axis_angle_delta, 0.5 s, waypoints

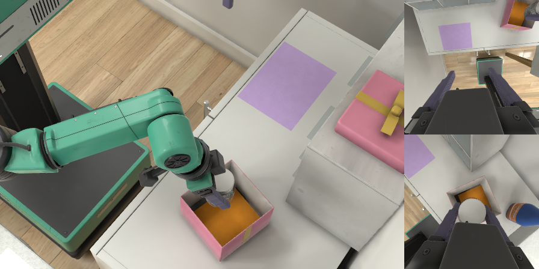R 614 -13 154, 25 27 -93, 72 -69 -1, 55. L 453 257 351, 0 0 -100, 0 -100 0, 80. Camera 824 -369 1150, -27 38 -89, 80 61 1

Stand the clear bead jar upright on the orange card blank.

right position: 1.6 0.5 -0.1; rotation: -0.05 -0.95 -0.30 1.0; gripper: 4.0
left position: 0.0 0.0 0.0
